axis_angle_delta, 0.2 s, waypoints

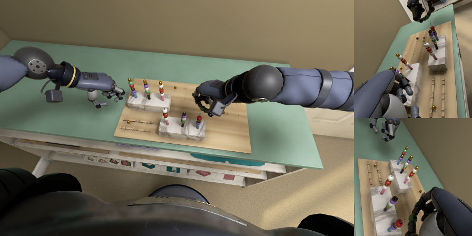R 410 -34 175, -5 5 -100, 70 71 0, 4, tips 18 33 106, 18 59 108, 6 45 63, -10 42 56, -22 41 51. L 399 279 161, -5 -4 -100, -58 81 0, 11, tips 18 -29 106, 18 -65 108, 6 -43 74, -10 -41 66, -22 -39 60. Base. Head 8 60. Camera 116 9 608, 50 7 -86, 14 -99 0

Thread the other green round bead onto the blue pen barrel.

right position: -0.6 0.5 -0.8; gripper: 0.0; thumb: 0.1 0.4 -0.3; index: 0.1 -0.7 -0.3; middle: 0.0 0.0 0.0; ring: 0.0 0.0 0.0; little: 0.1 -0.1 0.1
left position: 0.0 0.0 0.0; gripper: 1.1; thumb: 0.0 0.0 0.1; index: 0.0 0.0 0.0; middle: 0.0 0.0 0.0; ring: 0.0 0.0 0.0; little: 0.0 0.0 0.0
base: 0.0 0.0 0.0
